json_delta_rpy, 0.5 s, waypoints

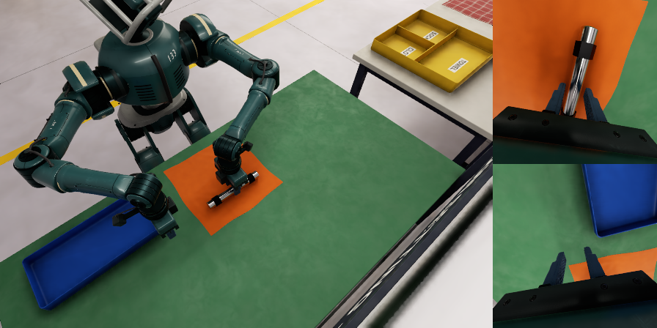R 545 -242 978, 0 0 -100, -100 1 0, 36. L 509 2 895, 0 1 -100, 100 -1 0, 36. Base. Camera 944 -257 1755, -46 33 -82, 61 79 -2

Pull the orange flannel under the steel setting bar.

{"right": {"position": {"x": 3.2, "y": 8.5, "z": -5.0}}, "left": {"position": {"x": 26.1, "y": 65.4, "z": 33.8}, "rotation": {"roll": 0.1, "pitch": -0.1, "yaw": 0.9}}, "base": {"forward": 0.4, "left": 0.2, "turn_left": 0.0}}
